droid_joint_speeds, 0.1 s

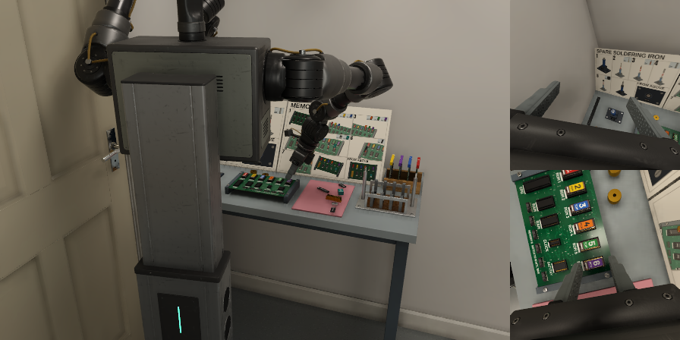R joints 82 33 -121 87 -32 4 -114, 556 -187 64, 10 41 -91, 98 -21 2, 44. L joints 145 -2 -125 121 -73 -4 -167, 553 140 498, 74 31 -60, 5 -91 -41, 110. Torso joints 839. Base. Camera -1029 -364 749, 90 18 -39, 19 -98 -1

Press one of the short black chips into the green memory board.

[0.16, 0.11, -0.07, 0.61, -0.31, -1.43, 0.68, 0.74, -0.01, 0.01, -0.01, 0.00, 0.01, -0.01, -0.01, 0.00, -0.001, 0.000, 0.000, 0.00]
